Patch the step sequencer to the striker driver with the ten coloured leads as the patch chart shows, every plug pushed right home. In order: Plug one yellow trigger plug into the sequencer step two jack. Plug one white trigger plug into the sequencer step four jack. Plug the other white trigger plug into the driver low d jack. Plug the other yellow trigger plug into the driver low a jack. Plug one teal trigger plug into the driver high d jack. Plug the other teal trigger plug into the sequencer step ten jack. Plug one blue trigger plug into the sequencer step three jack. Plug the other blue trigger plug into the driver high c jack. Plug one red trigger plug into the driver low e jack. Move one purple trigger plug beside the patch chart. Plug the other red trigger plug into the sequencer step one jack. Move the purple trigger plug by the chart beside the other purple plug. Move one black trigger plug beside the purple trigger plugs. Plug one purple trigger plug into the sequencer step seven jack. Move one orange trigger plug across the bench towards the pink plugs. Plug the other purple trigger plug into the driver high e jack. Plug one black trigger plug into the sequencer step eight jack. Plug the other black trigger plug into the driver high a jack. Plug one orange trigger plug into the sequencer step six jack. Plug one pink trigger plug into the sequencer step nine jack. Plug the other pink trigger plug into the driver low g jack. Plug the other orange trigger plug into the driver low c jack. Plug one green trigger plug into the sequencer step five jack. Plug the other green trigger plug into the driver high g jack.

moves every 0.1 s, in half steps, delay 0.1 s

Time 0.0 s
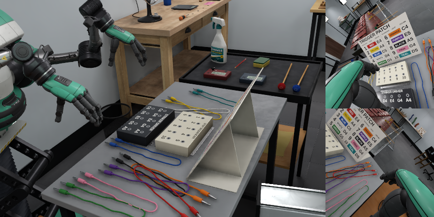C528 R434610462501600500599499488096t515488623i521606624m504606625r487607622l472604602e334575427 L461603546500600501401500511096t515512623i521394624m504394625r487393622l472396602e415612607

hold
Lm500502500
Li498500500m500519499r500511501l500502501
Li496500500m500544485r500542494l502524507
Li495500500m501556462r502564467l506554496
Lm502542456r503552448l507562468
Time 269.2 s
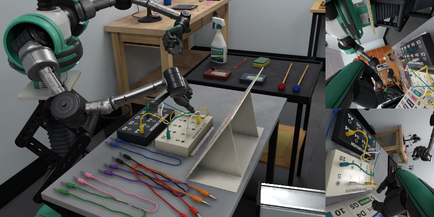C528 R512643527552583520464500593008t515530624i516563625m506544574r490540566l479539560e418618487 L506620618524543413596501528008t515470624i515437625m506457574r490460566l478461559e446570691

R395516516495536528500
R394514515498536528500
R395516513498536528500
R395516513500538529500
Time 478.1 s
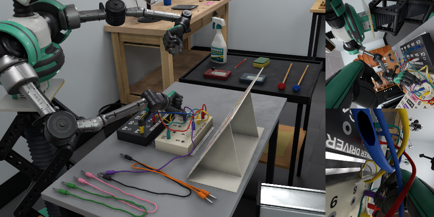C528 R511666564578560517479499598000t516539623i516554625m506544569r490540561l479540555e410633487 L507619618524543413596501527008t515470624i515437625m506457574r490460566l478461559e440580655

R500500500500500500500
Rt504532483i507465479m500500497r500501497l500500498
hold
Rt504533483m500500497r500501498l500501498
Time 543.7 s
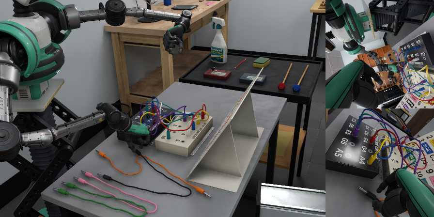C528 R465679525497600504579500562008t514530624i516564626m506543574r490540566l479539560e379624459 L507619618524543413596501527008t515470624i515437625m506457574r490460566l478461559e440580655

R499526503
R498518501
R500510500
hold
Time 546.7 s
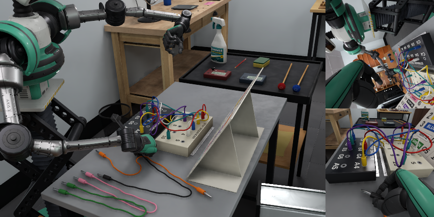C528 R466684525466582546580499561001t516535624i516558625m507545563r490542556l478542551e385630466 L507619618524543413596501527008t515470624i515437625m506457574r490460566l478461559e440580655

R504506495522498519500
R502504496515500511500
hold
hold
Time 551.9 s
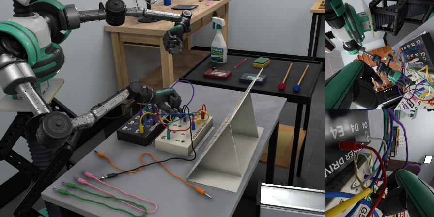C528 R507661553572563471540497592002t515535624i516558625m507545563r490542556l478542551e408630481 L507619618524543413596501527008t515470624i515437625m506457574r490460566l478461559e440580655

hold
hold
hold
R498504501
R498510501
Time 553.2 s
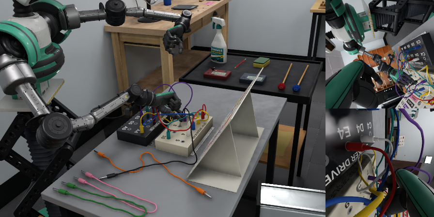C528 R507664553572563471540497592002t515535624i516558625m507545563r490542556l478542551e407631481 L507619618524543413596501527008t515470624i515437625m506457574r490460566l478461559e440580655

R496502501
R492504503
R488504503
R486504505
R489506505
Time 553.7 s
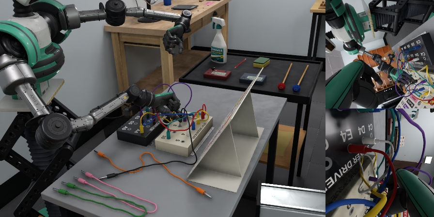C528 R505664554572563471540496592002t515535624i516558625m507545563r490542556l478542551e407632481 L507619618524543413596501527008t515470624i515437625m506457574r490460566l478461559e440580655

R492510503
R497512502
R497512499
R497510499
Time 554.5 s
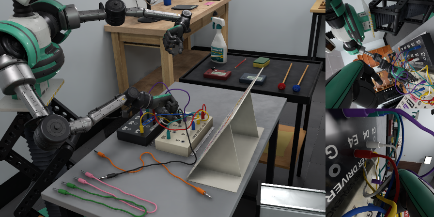C528 R504667555573562471540496592001t514535624i516558625m507545563r490542556l478542551e405633482 L507619618524543413596501527008t515470624i515437625m506457574r490460566l478461559e440580655

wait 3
R499502498r499501499
R499500498t502509497i502490497m500500502r500500501l501499501
Rt501502499i500498499m500499504r500499504l501499503
Rt501496500i500504500m500499509r500499506l501498507
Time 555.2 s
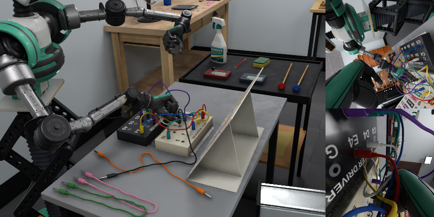C528 R504667554572563471540496592002t514535624i516559625m507545564r490542557l478542552e405633482 L507619618524543413596501527008t515470624i515437625m506457574r490460566l478461559e440580655

R500500500494500499500t501496500i499504500m500499506r500499505
R502498499492500498500t501496500i500504500l500499504
R502496499493500497500m500500502r500500502l500499503
Ri500501500r500500502
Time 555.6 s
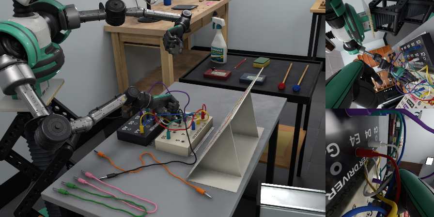C528 R504667554573561469540499592007t515531624i515563625m507543570r490541562l479540558e406633482 L507619618524543413596501527008t515470624i515437625m506457574r490460566l478461559e440580655

Ri500499500m500500502r500500502
Rm500500502r500500502
Rt500502500i500498500m500500502r500499502
Rt500504500i500496500
Ri500496500
Rt500503500i500495500
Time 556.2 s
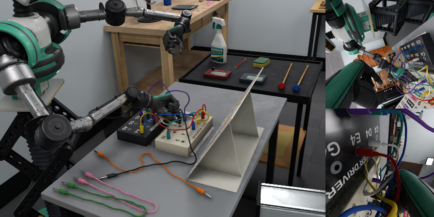C528 R504666554573561468540500592006t515532624i516562625m507543574r490540566l479539560e406633482 L507619618524543413596501527008t515470624i515437625m506457574r490460566l478461559e440580655

Rt500503501i500501500
Rt500503500
Rt500506498i501490497
Rt502520492i504475491m500500498r500500498l500500498
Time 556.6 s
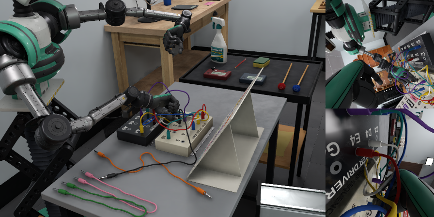C528 R504666554573560468540500592003t515535625i515562626m507543574r490540566l479539560e406633482 L507619618524543413596501527008t515470624i515437625m506457574r490460566l478461559e440580655

Rt504532484i507464482m500500497r500500497l501500497
Rt504535481i507462478m500500497
Rt504535481m500500497r500500497l501501497
R501500497t504532484i506466481m500500497r500500497
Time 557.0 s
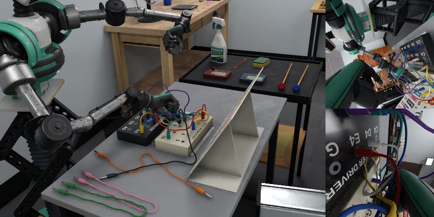C528 R504666554573561469540500592000t516537624i517558625m507544571r490540563l479539557e406633482 L507619618524543413596501527008t515470624i515437625m506457574r490460566l478461559e440580655

Rt503525489i505472487m500500497l500500498
Rt501518493i503479491m500500497r500500497l500500498
Rt502522491i505474489m500500497l500500498
Rt502526489i502470486m500500497r500501497l500501498
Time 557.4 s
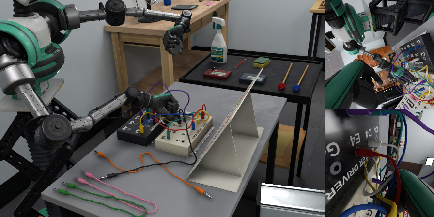C528 R504666554573560469540500592000t516537624i519558626m507544568r490540560l479539555e406633482 L507619618524543413596501527008t515470624i515437625m506457574r490460566l478461559e440580655

Rt502520491i497479489m500500497l500501498
Rt502518492m500501498
Rt503519492i503477489r499502499
R502500499500500500500t503520491i503476488m500501501
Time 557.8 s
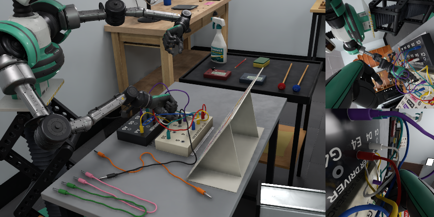C528 R503667555573561469539500592000t515541622i518552625m507544564r490541558l479541552e406633482 L506619618524543413596501527008t515470624i515437625m506457574r490460566l478461559e440580655

Rt504522490i504475487r500501500
Rt504524489i505474486
hold
R500500500500500500500t504526488i505472485
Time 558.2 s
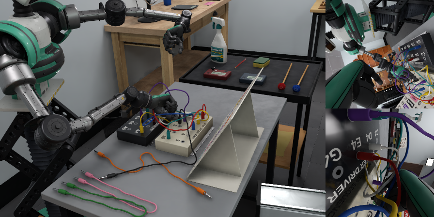C528 R503667555573561469539500592000t514541623i517552625m507545565r490542557l479541552e406633482 L507619618524543413596501527008t515470624i515437625m506457574r490460566l478461559e440580655

Rt505527487i506471484
Rt505528486i506470483m500500499l500501500
Rt505530485i506469482
R500500500t506531484i507468481r499501499
Rt506532483i507467480
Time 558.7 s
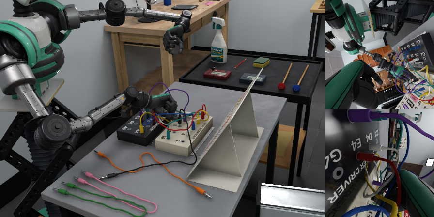C528 R503667556573562470539499592000t514542623i517551625m507545564r490542557l478542552e406633482 L507619618524543413596501527008t515470624i515437625m506457574r490460566l478461559e440580655

hold
Rt506526487i506473485
Rt505521491i504478489
Rt505518492i504480490m500500501r500499501
Rt504508497i501492496m500499504r500500502l500500501
Rt503494501i499507500m500498508r500498506l501498505
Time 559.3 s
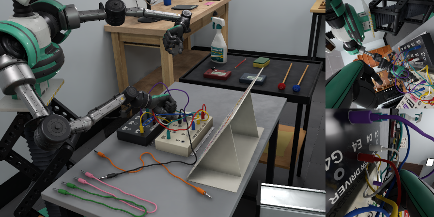C528 R502667556573562470539500592000t512542623i517550625m507545565r490542557l478542552e405633482 L507619618524543413596501527008t515470624i515437625m506457574r490460566l478461559e440580655

Rt503489502i499513501m499499508r500499504l501498507
Rt502488502m499500506r500499503
Rt501489501i499508501r500500502l500499503
Rt501493500
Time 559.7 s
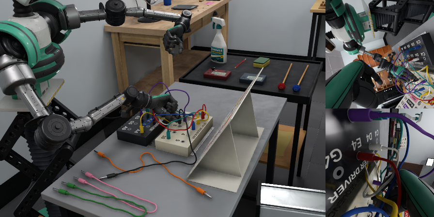C528 R503667555573561469539500592003t515533624i516560625m506543573r490541562l479540558e406633482 L507619618524543413596501527008t515470624i515437625m506457574r490460566l478461559e440580655

Rr500500502
Rr500500502
hold
Rt500501500
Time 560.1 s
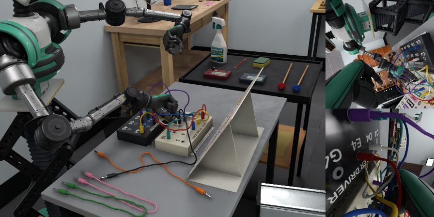C528 R503667556573561470539500592011t516527624i516562626m506544574r490541565l478539559e406633482 L507619618524543413596501527008t515470624i515437625m506457574r490460566l478461559e440580655

Rt500502500r500499501
Rt499503500
hold
R497500499499502498500t499502500
R499500498t500502500
R505498497499502498500
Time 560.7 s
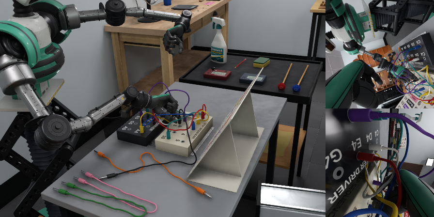C528 R502667555573561469539500592008t515530624i516562626m506544574r490540566l478539559e405634483 L507619618524543413596501527008t515470624i515437625m506457574r490460566l478461559e440580655

R510496493499502498500
R512496492498502497500
R510496493
hold
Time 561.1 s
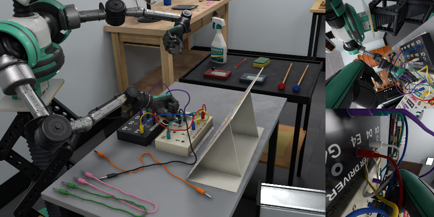C528 R504667554573560467541500591007t515531624i516562626m506544574r490540566l478539559e406633483 L507619618524543413596501527008t515470624i515437625m506457574r490460566l478461559e440580655

hold
hold
Rt500505500i500494500
hold
Rt500505500i500495500
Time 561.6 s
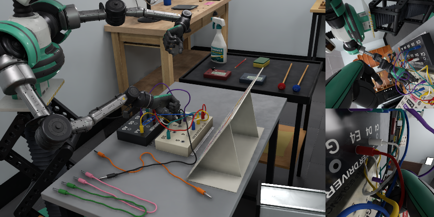C528 R505666554574559467541500591006t515532624i515562626m506544574r490540566l478539559e406633483 L507619618524543413596501527008t515470624i515437625m506457574r490460566l478461559e440580655

Rt500501500i501496499
Rt501515495i503482494m500500499r500500499l501500499
Rt503529488i506469486m500500497r500500497l501501498
Rt505538480i508460477l501500497
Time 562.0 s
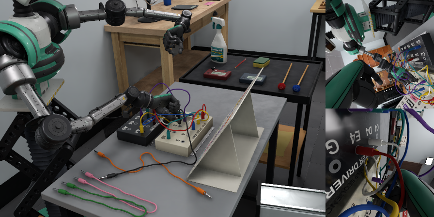C528 R505666554574559467541500591002t515535625i516559626m506544574r490540566l479539559e406633483 L507619618524543413596501527008t515470624i515437625m506457574r490460566l478461559e440580655

Rm500500497r500500497l501500497
Rt505537480m500500497r500500497l501500498
Rm500500497l501500498
Ri508460477m500500497r500500497l500500498
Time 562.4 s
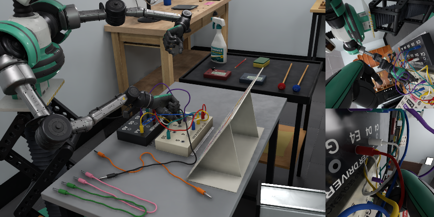C528 R505666554574559467541500591000t516537624i516559626m506544570r490540562l479539556e406633483 L507619618524543413596501527008t515470624i515437625m506457574r490460566l478461559e440580655

hold
Rt505537480m500500497r500501497l500500498
hold
Rm500500497r500501498l500501498
hold
Rm500500497r500501499l500501499
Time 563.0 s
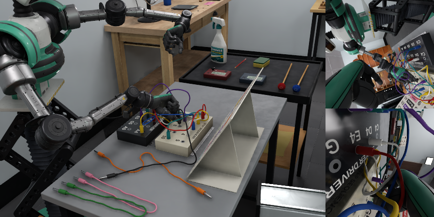C528 R505666554574559467541500591000t516537624i516559626m506544565r490541558l479540552e406633483 L507619618524543413596501527008t515470624i515437625m506457574r490460566l478461559e440580655

hold
hold
R499506498m500501499r499501499l500501499
R499512498
R499518498
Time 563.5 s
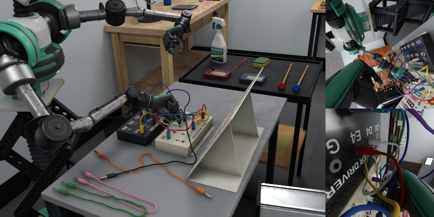C528 R505667554574559467541500591000t515537624i516559626m506545562r490542556l478541551e406633483 L507619618524543413596501527008t515470624i515437625m506457574r490460566l478461559e440580655

R499520498
R499524498
R499526498499502503500
R501528497
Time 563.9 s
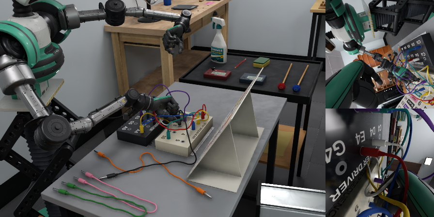C528 R505669554574559467541499591000t514538624i516559626m506545562r490542556l478541551e405634484 L506619618524543413596501527008t515470624i515437625m506457574r490460566l478461559e440580655

R501526497
hold
R498516497
hold
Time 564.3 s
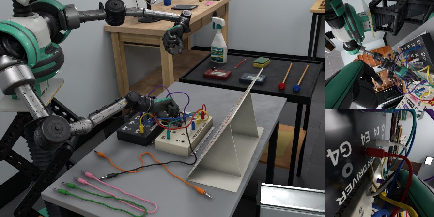C528 R505671554574559467541499591000t514538624i515559626m506545562r490542556l478541551e405635484 L506619618524543413596501527008t515470624i515437625m506457574r490460566l478461559e440580655

hold
hold
R498518497
R498520497
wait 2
R499510498t506533483i508462479m500500501r500501500l500500501
R499502498t504518492i504477490m500499505r500499504l501499503
R499502498t502500499i501497497m500499509r501498508l501498507
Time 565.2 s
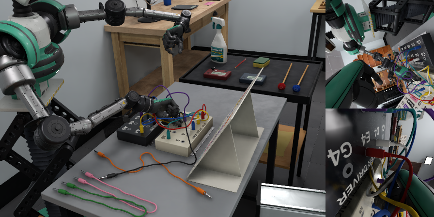C528 R505671554574559467541499591000t514538624i515559626m506545562r490542556l478541551e405635484 L506619618524543413596501527008t515470624i515437625m506457574r490460566l478461559e440580655

R496502498t501493501i499504499m500499507r500499506l501499504
R489498502t499493501i495504499m500500506r500500503
R486486505t499493501i497503500m500499504r500500502l500500502
R480466509r500500502l500500502
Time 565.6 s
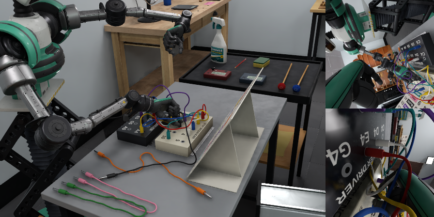C528 R504670554573560467541500591007t515531624i516563625m506544572r490541563l479540556e405635484 L507619618524543413596501527008t515470624i515437625m506457574r490460566l478461559e440580655

R475450510m500500502r500500502
R474428508501498502500t500499500i500499500r500500502l500500502
R477416499502496506500i500499500
R472420473506490515500t500501500
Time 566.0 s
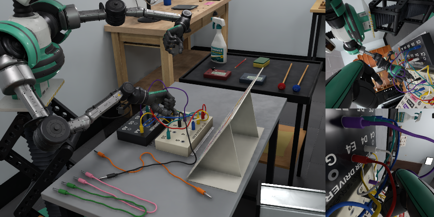C528 R499661556573560467541500591010t514528625i515564626m506543574r490541565l478540558e405633482 L507619618524543413596501527008t515470624i515437625m506457574r490460566l478461559e440580655

R463434450508482526500t500502500
R454458430510476532500
R450482420509474535500
R450504416509476535500
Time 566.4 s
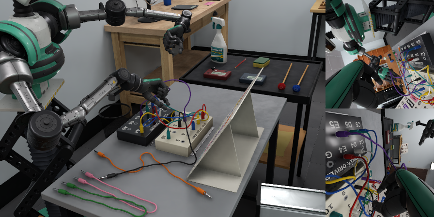C528 R492648548566572479530501596009t515530625i515563626m506543574r490541566l478540560e404622468 L507619618524543413596501527008t515470624i515437625m506457574r490460566l478461559e440580655

R450518416508478533500
R448524414505480533500
R448526414504480534500
R448526414504478534500
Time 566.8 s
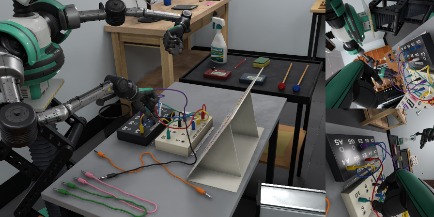C528 R480651531551586492513501599008t515530625i515563626m506544574r490541566l478540560e394608453 L507619618524543413596501527008t515470624i515437625m506457574r490460566l478461559e440580655

R450528416503478532500
R450528416503480532500
R448528417500480532500
R451528417498478533500
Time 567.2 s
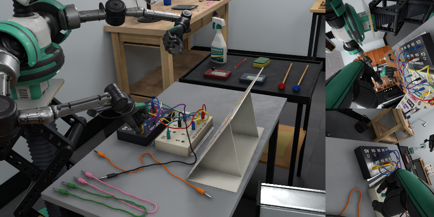C528 R468657515531595500498501600008t515530625i515563626m506544574r490541566l478540560e387599448 L507619618524543413596501527008t515470624i515437625m506457574r490460566l478461559e440580655

R451534417497478534500
R454542422494478533500
R456546428492478534500
R466540446493480529500
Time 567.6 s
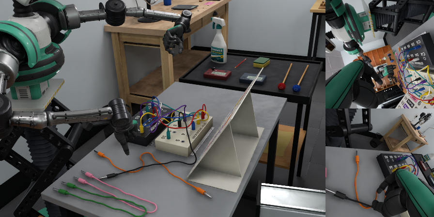C528 R457664498509600501482500598008t515530625i515563626m506544574r490541566l478540560e385598447 L507619618524543413596501527008t515470624i515437625m506457574r490460566l478461559e440580655

R477530463494486519500
R489516481497494509500
R497506492498498504500
hold
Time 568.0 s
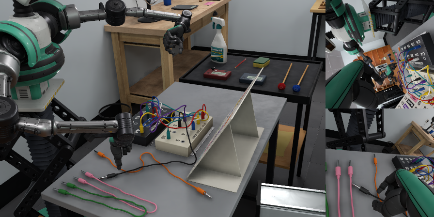C528 R451671490494600498472500596008t515530625i515563626m506544574r490541566l478540560e387601448 L507619618524543413596501527008t515470624i515437625m506457574r490460566l478461559e440580655

R500500500
R498502501
R488512503
R477524509502498499500
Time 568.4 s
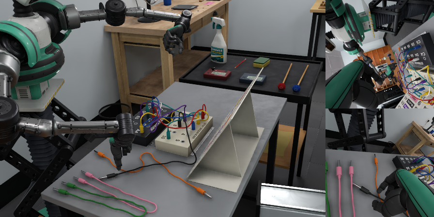C528 R451671490494600498472501596008t515530625i515563626m506544574r490541566l478540560e387602448 L507619618524543413596501527008t515470624i515437625m506457574r490460566l478461559e440580655

R466536511502496499500
R463542513502494499500
R474542508
R489536505
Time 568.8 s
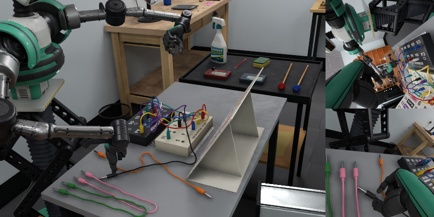C528 R445678492494600498469500595008t515530625i515563626m506544574r490541566l478540560e385602448 L507619618524543413596501527008t515470624i515437625m506457574r490460566l478461559e440580655

R498526501
R500518500
hold
hold
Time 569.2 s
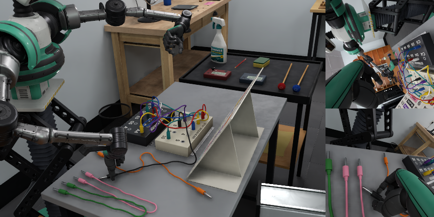C528 R444684493494600499469500595008t515530625i515563626m506544574r490541566l478540560e385604449 L507619618524543413596501527008t515470624i515437625m506457574r490460566l478461559e440580655

hold
hold
Rt500505500i500495500
Ri501495500
Rt500506500i501494500
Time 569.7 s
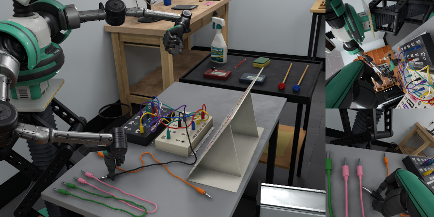C528 R444684493494600499469500595005t515533625i515561626m506544574r490541566l478540560e385604449 L507619618524543413596501527008t515470624i515437625m506457574r490460566l478461559e440580655

Rt500506500i501493500
Rt500503499i500495499
Rt501508497i502490496m500500498r500500498l501500499
R499506498499500498500t501513495i502485494m500500497r500500497l501500497
